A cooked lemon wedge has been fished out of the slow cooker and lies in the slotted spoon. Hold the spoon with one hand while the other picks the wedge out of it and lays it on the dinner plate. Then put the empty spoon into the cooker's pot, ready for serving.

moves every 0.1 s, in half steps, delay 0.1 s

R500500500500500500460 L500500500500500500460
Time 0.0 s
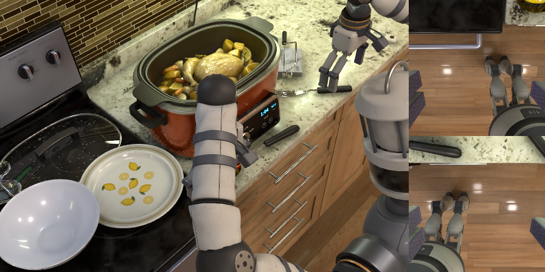C546 R575685473500600500571500571120e634661471 L498686394500600500571500571120e499661335

R497504500500496500460 L501502504500496500460
R493510498500490503460 L503506510500490500460
R485516497500480506500 L506510519500480500500
R478522495501472507500 L508512525501470502500
R474528494501466507460 L508514530503466500460
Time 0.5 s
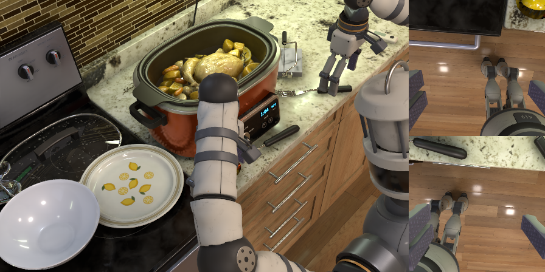C546 R572689473497600500560502580081e633662472 L499687398500600500560500580098e500660337

R472530492501464510460 L509516532503464500460
R472532492499464511460 L510518533502462499474
R472530492501464510460 L510516533501462502500
R472530492499464508500 L509516535501462502500e501500523
R472530492499464508461 L509516532503464500500e492506525
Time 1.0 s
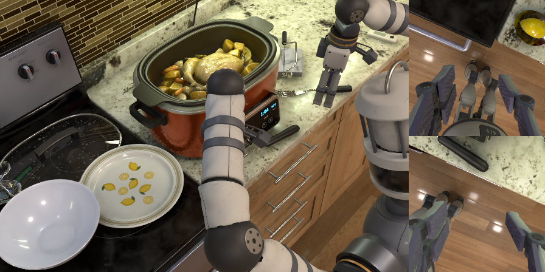C546 R564697471490599499531505595048e632666476 L502692407499600501529500596053e502658343

R471532494501464510500e493524519 L510518533503464500500e495506525
R471530494501464510500 L510516533503462500500
R472532492499464511500 L510516533502462499500
R471530491499464511500 L509516532503462500500
R472530492501462510500 L509518535503462500500e507498526
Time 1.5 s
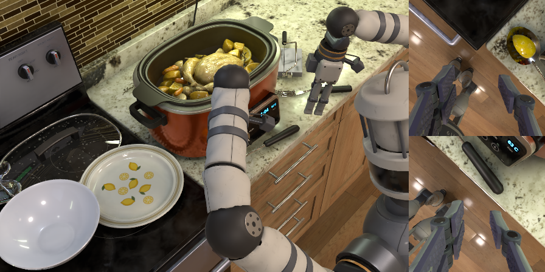C546 R556706468481598493494505600032e630672480 L504697416498600502491498600053e504657350

R472530492501462510500 L509516535503464500500e499506530
R472532495499464508500 L510516533501464502500e499506530
R472534495499464508500 L509518532501462502500
R473536499501466510500 L509516532503462500500
R474542507501468510500 L509518532503464500500
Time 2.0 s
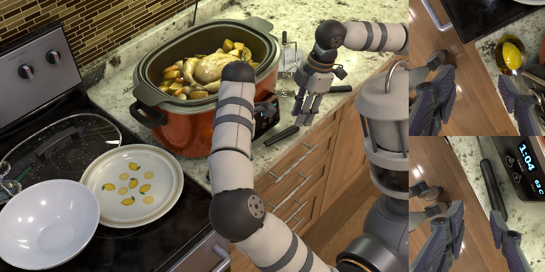C546 R548715467477597487461503592032e626677483 L507701425497600502458497591053e505658358

R474544512499470508500 L507516533503464500500
R475546517501470507500e487536516 L503518531503464500500
R479540515501476507500 L499518527503466500500
R485532513500482506500 L495518525501468502500
R491518511501488504500 L493516522501468502500
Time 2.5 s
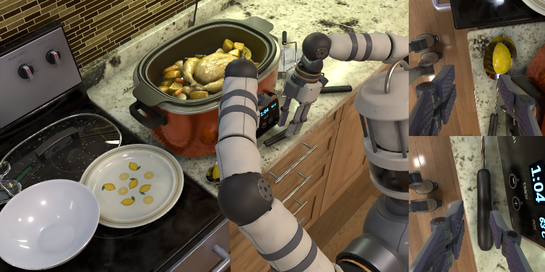C546 R543725471475595481441501581032e623685487 L507706433496600501431496572053e509657364

R497508505 L489520520500470500500e500510518
L487518516502474499500
L488514510503480500500
L492506507501488502500
hold
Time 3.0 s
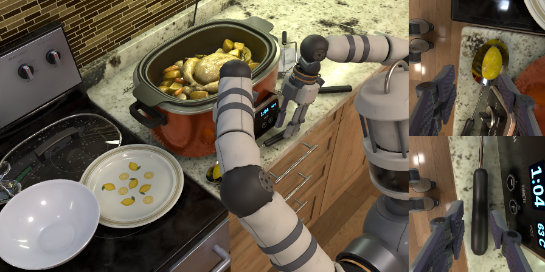C546 R543726472475595482440500580032e623685487 L505709436496600501419496558053e509659368

hold
hold
R497502500
R496506501
R494508502499502498500
R493508501
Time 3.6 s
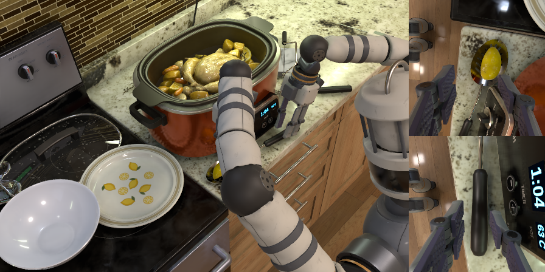C546 R542727472475595482440500580032e622685487 L505709436496600501419496559053e509659368

R494508500
R497510500
R500512500
R501512502
R500512500
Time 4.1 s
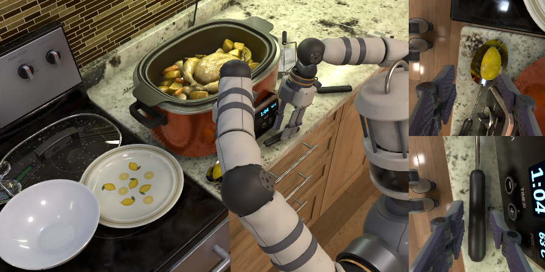C546 R541729472475595482441500581032e622686487 L505709436495600501419496559053e509659368

R500510500
R500508500
R500508500
R500508500
R500508500
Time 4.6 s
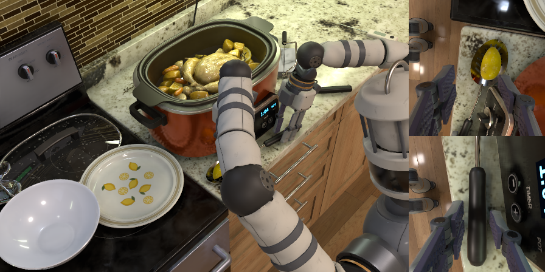C546 R541732472476595482441501581032e622687488 L505709436496600501419496559053e509659368

R500508500
R500508500
R500500500
hold
hold
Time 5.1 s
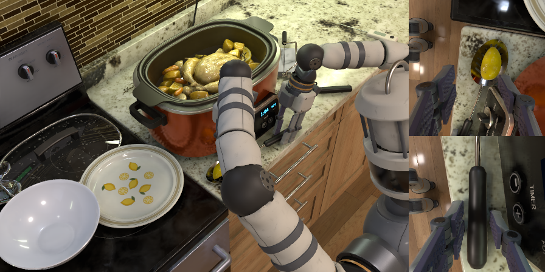C546 R541733472476595481441501581032e622687488 L505709436496600501419496559053e509659368

hold
hold
hold
R500500500500500500468
hold
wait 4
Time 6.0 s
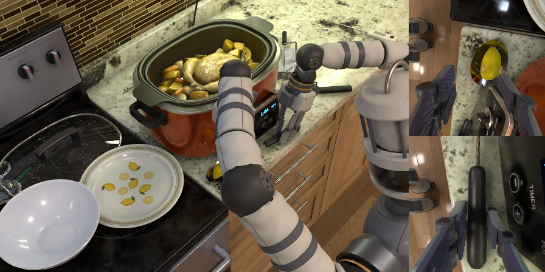C546 R541733472475595482441501581024e622687488 L505709436496600501419496559053e509659368

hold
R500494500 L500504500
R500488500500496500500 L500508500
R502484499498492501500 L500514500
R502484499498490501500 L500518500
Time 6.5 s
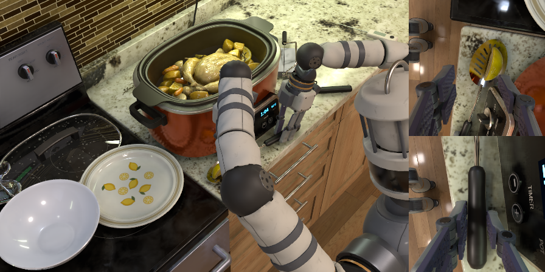C546 R541731472476595481439501580024e622687487 L505711436495600501419496559053e509659368

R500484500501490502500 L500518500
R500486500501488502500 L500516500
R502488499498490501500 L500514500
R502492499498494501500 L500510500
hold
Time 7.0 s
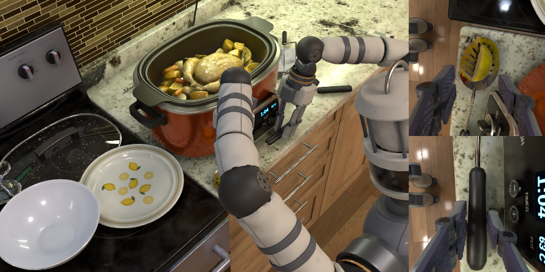C546 R542727472477595478432500574025e621686487 L505715436495600501419496559053e508659368

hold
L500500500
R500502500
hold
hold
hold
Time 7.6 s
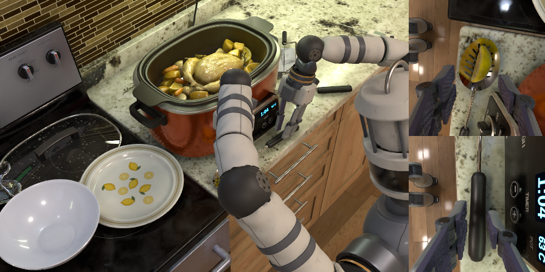C546 R542727472477595479432500573017e621686487 L505715436496600501419496559053e508660368

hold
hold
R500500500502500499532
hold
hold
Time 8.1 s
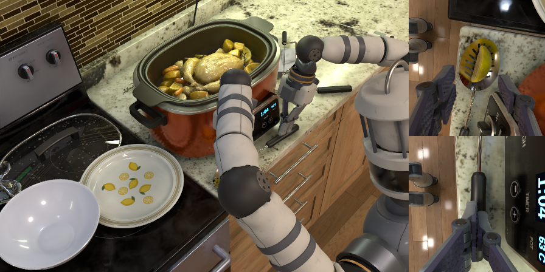C546 R542727472477595479432500573000e621686487 L505715436496600501419496559053e508660368

hold
hold
hold
R500502500
R501506502
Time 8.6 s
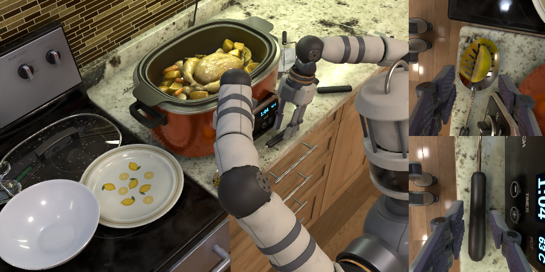C546 R542728472477595479432500573032e621686487 L505715436496600501419496559053e508660368

R500510503499502498500
R500512503
R501512502500502500500
R501512502
R500510500
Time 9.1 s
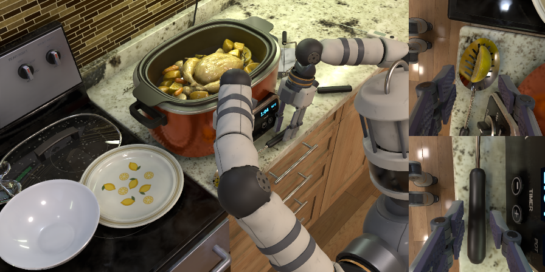C546 R542731472477595479433500574032e621687487 L505715436495600501419496559053e508660368

R500510500
R500508500
R500508500
R500508500
R500508500
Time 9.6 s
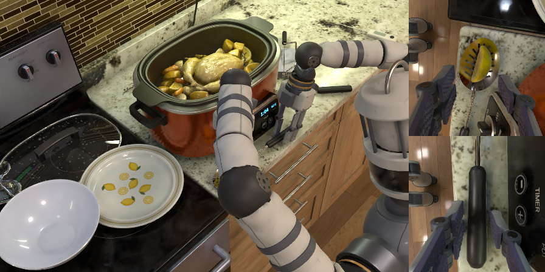C546 R542733472477595479433500574032e622688488 L505715436495600501419496559053e508659368

R500500500
hold
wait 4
R500500500500500500468
hold
hold
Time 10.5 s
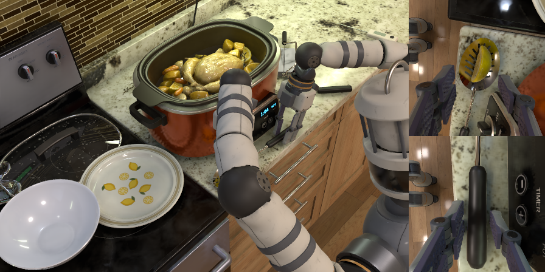C546 R542733472477595479433500574029e622688488 L505715436496600501419496559053e508660368

hold
hold
hold
L500500500500502500491
R500494500 L500500500500504500500
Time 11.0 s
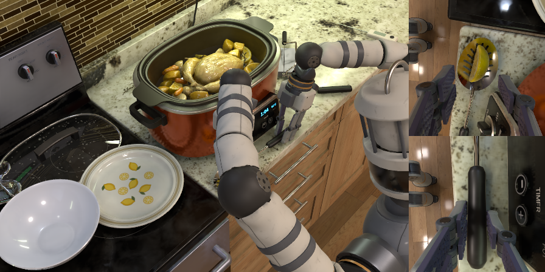C546 R542732472477595479433500574024e622688488 L505715436495600501420496559053e508660368

R500488500 L498502501500510500500
R502480499500498500500 L496504501502516499500
R502478499500496500500 L496504501502522499500
R502480499 L496502501503522500500
R502486499498498501500 L497502503503520500500
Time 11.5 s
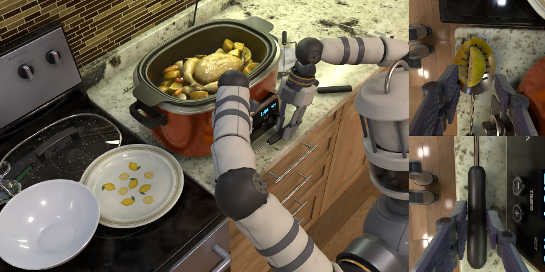C546 R542728472478595479432500573024e621685487 L504716437496600504430495572044e506660367

R502492499 L498504501500516500500
L498504501500512500500
hold
hold
L502502499
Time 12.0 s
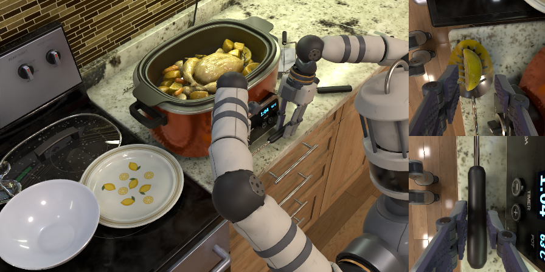C546 R542727472478595479431500573024e621685487 L503716437496600504436495576044e506661367

L503512497500498500500
L503524497
L503532497
L502532499e487512500
L500530500
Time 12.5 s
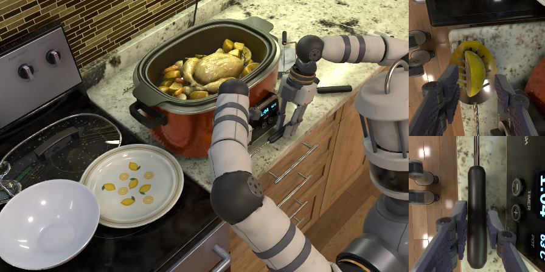C546 R542727472478595479431500573024e621685487 L504723436496600504435495576044e504662367

L498524501
L500516500
hold
hold
L500498500500498500478
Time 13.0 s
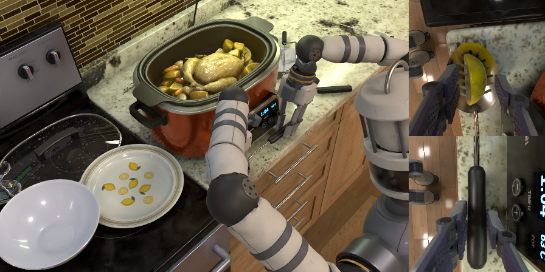C546 R542727472478595479431500573024e621685487 L504726436496600504435495576044e503663367

hold
L500500500
hold
hold
hold
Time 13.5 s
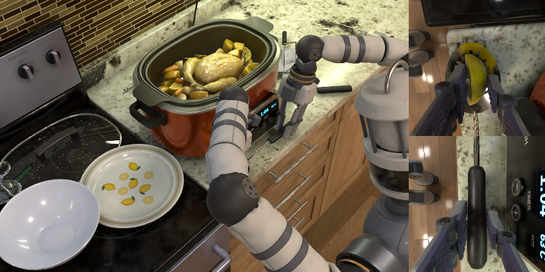C546 R542727472478595479431500573024e621685487 L504726436496600504434495575024e503663367

hold
hold
L499478498
L493460495
R500498500 L466456479499500498500
L433466462
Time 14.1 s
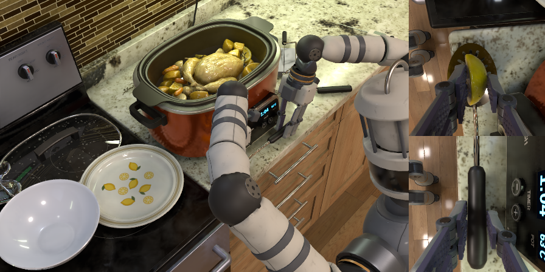C546 R542727472478595479431500573024e621685487 L501720435497600504434495575024e504662365

L409478452497500497500e469516464
L401488453e467524471
L394498462496500498500e471528488
L388502475e477530510
L386506490496500498500
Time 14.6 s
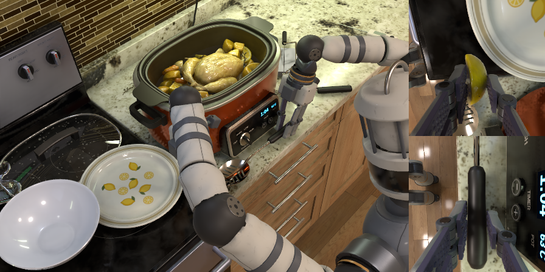C546 R542727472478595479431500573024e621685487 L475716424500600502434498575024e496668360

L389512500
L403526504
L423536500497500503500
L445540497
L465536499
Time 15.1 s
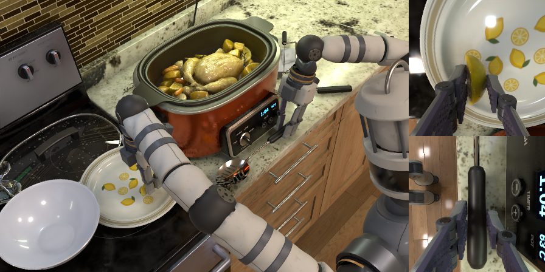C546 R542727472478595479431500573024e621685487 L452724424502600500434501575024e494680374

L482522500
hold
hold
L500500500
hold
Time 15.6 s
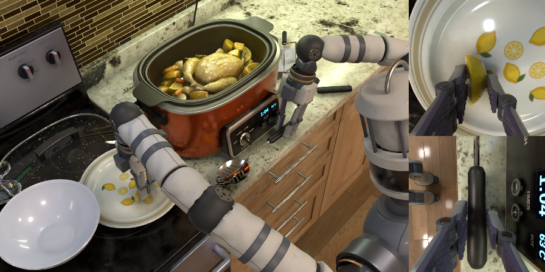C546 R542727472478595479431500573024e621685487 L450725424500600500434501575024e493682374

hold
L500504500
L500510500
L502512499
L502508499
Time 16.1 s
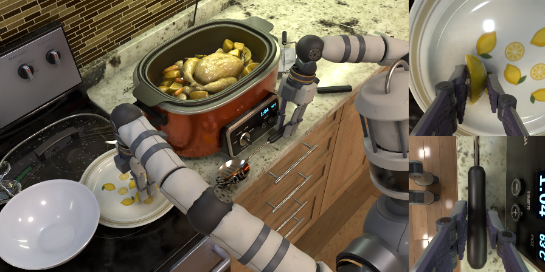C546 R542727472478595479431500573024e621685487 L450727424500600500434501575024e493682373

L500506500
L500508500
L500508500
L500500500
hold
